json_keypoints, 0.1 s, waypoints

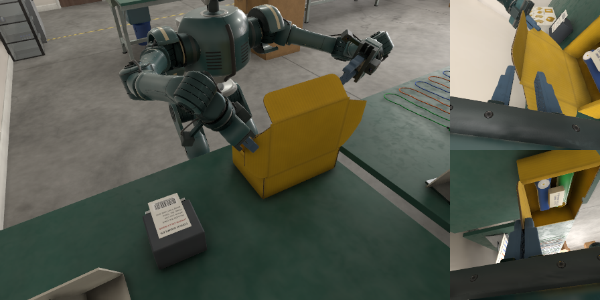R 608 -219 1011, 1 57 -82, -100 4 1, 2. L 558 111 1071, 28 -95 -10, -31 1 -95, 30. Base. Camera 1053 -516 1441, -69 35 -64, 49 87 -5
{"right": {"points": [606.7, -288.1, 1108.9, 619.6, -219.7, 1010.5, 597.3, -218.8, 1010.7]}, "left": {"points": [524.3, 225.1, 1082.6, 550.3, 110.7, 1047.0, 565.7, 110.3, 1094.8]}, "base": [0.0, 0.0, 0.000]}

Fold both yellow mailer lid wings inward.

{"right": {"points": [606.3, -287.6, 1109.8, 618.6, -219.8, 1011.0, 598.6, -218.9, 1011.2]}, "left": {"points": [534.8, 237.0, 1109.8, 551.1, 123.4, 1066.5, 577.5, 122.0, 1109.3]}, "base": [-0.2, 0.6, 0.000]}
